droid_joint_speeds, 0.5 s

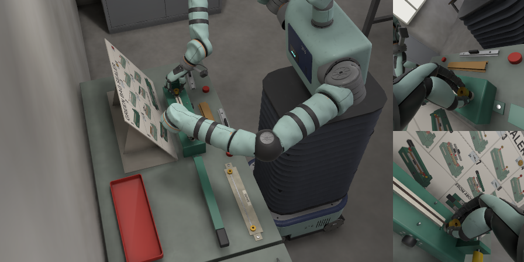R joints 118 53 -123 116 69 -61 129, 519 -145 91, -1 -1 -100, 100 -9 -1, 14, tips 13 26 105, 18 51 106, 3 53 105. L joints 79 39 -63 71 144 -100 -50, 520 76 91, 1 2 -100, 57 82 2, 15, tips 11 -25 104, 18 -53 105, 3 -52 105. Torso joints 214. Base. Camera 743 1011 1245, -16 -62 -76, -96 28 -3

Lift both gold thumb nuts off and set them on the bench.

[0.29, -0.02, -0.65, -0.29, -0.20, 1.94, -2.22, 1.00, 0.000, 0.000, 0.000, 0.000, 0.000, 0.000, 0.002, -0.002, -0.001, -0.12, 0.45, -0.13, 0.86, -1.21, 1.29, 1.57, 1.00, 0.000, 0.000, 0.000, 0.000, 0.000, 0.000, 0.000, 0.000, 0.000, 0.002, 0.000, 0.000, 0.000]
